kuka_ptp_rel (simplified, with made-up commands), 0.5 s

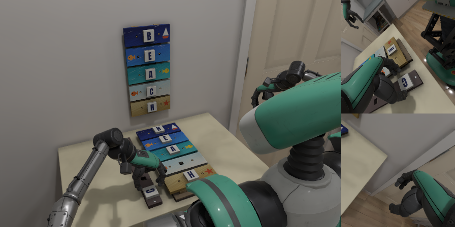R joints 106 79 -79 119 77 -78 41, 483 -298 1084, 0 0 -100, 100 0 0, 47, tips 15 15 124, 24 78 126, 6 78 125, -10 40 66, -22 39 59. L joints 105 87 -92 123 124 -74 -57, 355 240 1003, 0 1 -100, 0 100 1, 49, tips 15 -15 124, 23 -79 125, 6 -79 125, -10 -41 66, -21 -39 59. Torso joints 244. Base. Camera -214 417 1617, 79 -35 -51, -41 -91 0

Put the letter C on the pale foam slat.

R: GRIP(47.7)
L: PTP_REL {A1 -2.52, A2 0.24, A3 -1.39, A4 0.32, A5 -1.75, A6 2.72, A7 -1.74}
L: GRIP(46.6)
L: SET_thumb({thumb_x -0.1, thumb_y -3.0, thumb_z 0.0})
L: SET_index({index_x 0.1, index_y 2.4, index_z 0.0})
L: SET_middle({middle_x 0.0, middle_y 1.9, middle_z 0.0})
